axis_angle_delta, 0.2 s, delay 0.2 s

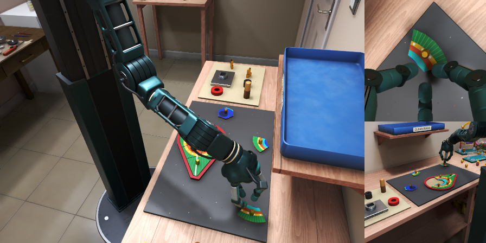R 562 50 68, 27 3 -96, -72 -66 -22, 21, tips 0 -19 152, 16 9 153, -16 9 152. Base. Camera 763 -339 723, -57 49 -66, 69 72 -6

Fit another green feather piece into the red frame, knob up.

position: 2.4 -0.5 -0.6; rotation: 0.05 -0.18 -0.98 6.3; thumb: 0.0 0.0 0.0; index: 0.0 0.0 0.0; middle: 0.0 0.0 0.0
base: 0.0 0.0 0.0
